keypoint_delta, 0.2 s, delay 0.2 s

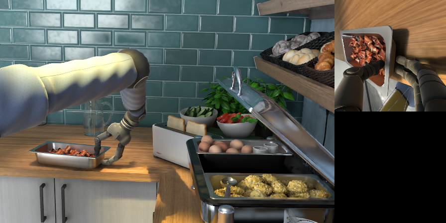R -274 567 1705, -59 80 14, 77 61 -18, 28, tips 0 -26 177, 15 24 178, -15 24 178. Camera 612, 1 21 98, 100 -2 0

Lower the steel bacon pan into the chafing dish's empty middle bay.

R500501500506505499493495502t500505500i500496500m500496500
